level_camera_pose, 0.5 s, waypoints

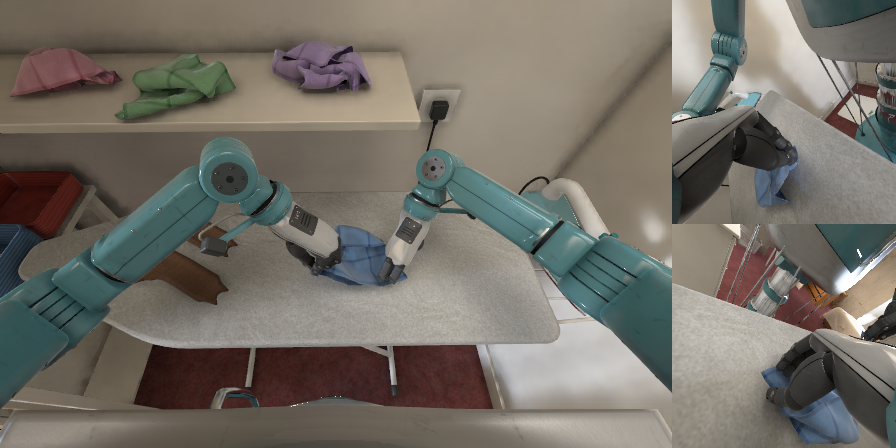R 129 563 287, 0 100 0, -62 0 -78, 29, tips 15 25 124, 21 68 125, 4 68 125. L -35 458 237, 0 100 -1, -98 0 18, 0, tips 12 -43 124, 21 -46 124, 5 -52 125. Base. Head 0 54. Camera 1457, 0 81 58, 100 0 0
R532641322500600500438500422029t500500500i500500500m500500500 L491614309500600499402500518000t500500500i500500500m500500500 B500500500 E500500

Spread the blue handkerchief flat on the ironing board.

R532641322500600500438500422014t500507500i500493499m500494500 L491615309500600499402500518000t507468484i497518491m501510495
